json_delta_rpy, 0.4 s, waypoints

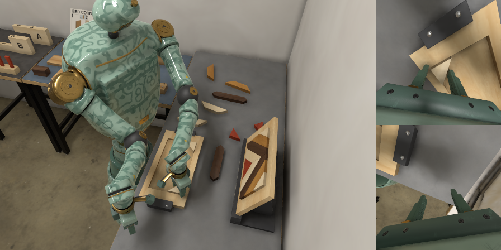R 425 -363 95, -1 -1 -100, 89 -45 -1, 60. L 451 -125 35, 0 1 -100, -94 34 0, 48. Base. Camera 867 -592 1063, -43 54 -72, 78 62 0

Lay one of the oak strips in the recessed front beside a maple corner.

{"right": {"position": {"x": 0.3, "y": 0.1, "z": 0.1}}, "left": {"position": {"x": 0.4, "y": -0.2, "z": 2.1}, "rotation": {"roll": 0.0, "pitch": -0.1, "yaw": 0.0}, "grip": 0.48}, "base": {"forward": 0.1, "left": 0.2, "turn_left": 0.0}}
